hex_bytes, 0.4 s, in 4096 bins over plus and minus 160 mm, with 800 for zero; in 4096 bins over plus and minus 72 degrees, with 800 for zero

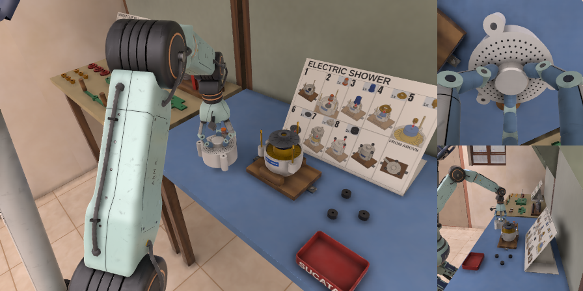R -61 554 761, 0 100 0, -84 0 54, 36, tips 0 -25 146, 24 14 146, -23 13 146. Camera 658, -6 60 80, 99 11 0

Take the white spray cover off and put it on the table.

7FD7FA98A800800800D8E800800800800800800800800800
